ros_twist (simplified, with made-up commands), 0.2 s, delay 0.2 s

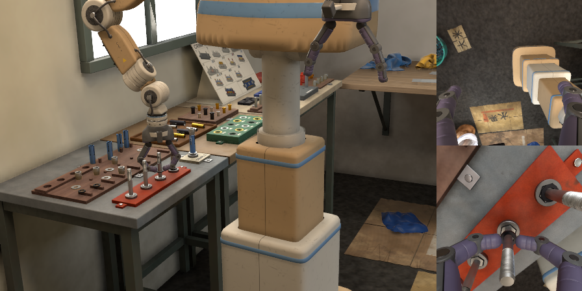R 54 -375 23, 0 0 -100, -72 69 0, 15, tips 0 -17 130, 0 15 130. L 294 285 415, 0 0 -100, 0 -100 0, 126, tips 0 75 146, 0 -74 147. Base. Camera 1383 713 641, -79 -53 -30, -54 84 -3

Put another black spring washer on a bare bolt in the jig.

right_twist: {linear: {x: 0.002, y: -0.001, z: -0.015}, angular: {x: 0.00, y: 0.00, z: 0.00}}
right_gripper: {position: 0.001}
right_thumb: {thumb_x: 0.000, thumb_y: 0.000, thumb_z: 0.000}
right_index: {index_x: 0.000, index_y: 0.000, index_z: 0.000}
left_twist: {linear: {x: 0.000, y: 0.000, z: 0.000}, angular: {x: 0.00, y: 0.00, z: 0.00}}
left_gripper: {position: 0.126}
left_thumb: {thumb_x: 0.000, thumb_y: 0.000, thumb_z: 0.000}
left_index: {index_x: 0.000, index_y: 0.000, index_z: 0.000}
cmd_vel: {linear: {x: 0.000, y: 0.000}, angular: {z: 0.00}}
